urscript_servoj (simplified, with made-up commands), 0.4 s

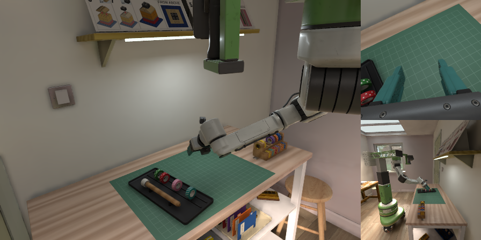R joints 40 70 -124 118 7 -72 -82, 843 144 115, 71 9 -70, 13 -99 0, 62. Torso joints 492. Base. Camera -29 368 582, 93 -17 -33, -20 -98 -5
servoj([0.7027, 1.2283, -2.1697, 2.0676, 0.1177, -1.2632, -1.4285])
rq_move(86)
set_torso([0.492])
set_base([0.000, 0.000, 0.0000])

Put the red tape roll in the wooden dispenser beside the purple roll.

servoj([0.5895, 1.2554, -2.1874, 2.0391, 0.1088, -1.0820, -1.5386])
set_base([0.000, 0.000, -0.0001])
